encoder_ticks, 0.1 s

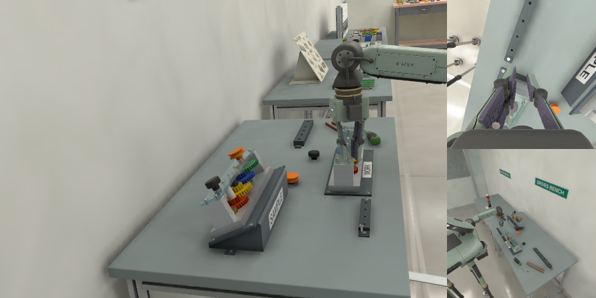R joints -80 113 78 97 65 99 62, 658 216 144, 0 0 -100, 99 12 0, 18. Torso joints 604. Base. Camera 915 1337 568, 5 -95 -32, -99 -2 -11
1140,3338,2932,3151,2786,3170,2749,18,604,0,0,2048

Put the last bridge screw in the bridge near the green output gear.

1132,3345,2948,3129,2784,3163,2521,18,604,0,0,2048
